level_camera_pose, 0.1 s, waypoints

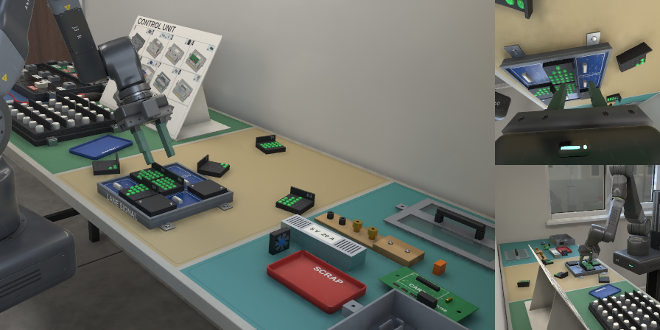R -168 438 1107, 40 86 -32, 75 -10 66, 42. Base. Camera 1327, 2 38 93, 100 -5 0
R458610527540586468575490566042 B500500500

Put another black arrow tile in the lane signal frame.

R453603530527594477580492560022 B500501501
